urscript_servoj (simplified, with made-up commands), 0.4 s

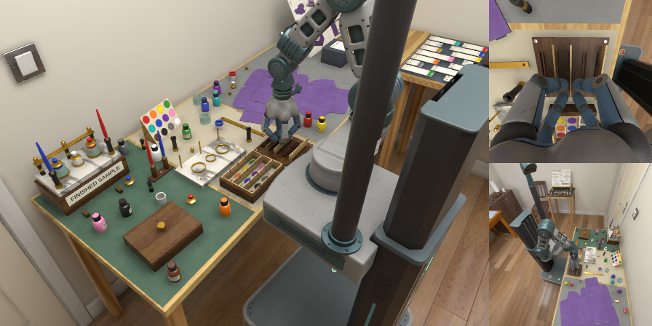R joints 86 -95 16 136 0 28 -132, 340 -124 824, 0 0 -100, -77 64 0, 19, tips 0 -19 157, 19 0 157, 0 19 157, -19 0 157. Torso joints 568. Base. Camera -266 662 1595, 53 -53 -67, -73 -68 -3
servoj([1.4961, -1.6528, 0.2797, 2.3755, 0.0030, 0.4916, -2.2965])
rq_move(225)
set_thumb([0.000, -0.019, 0.157])
set_index([0.019, 0.000, 0.157])
set_middle([0.000, 0.019, 0.157])
set_ring([-0.019, 0.000, 0.157])
set_torso([0.568])
set_base([0.000, 0.000, 0.0000])

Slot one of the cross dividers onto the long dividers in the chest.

servoj([1.4857, -1.6411, 0.3496, 2.3765, -0.0036, 0.4253, -2.2878])
rq_move(238)
set_thumb([0.000, -0.014, 0.157])
set_index([0.015, 0.000, 0.157])
set_middle([0.000, 0.015, 0.157])
set_ring([-0.015, 0.000, 0.157])
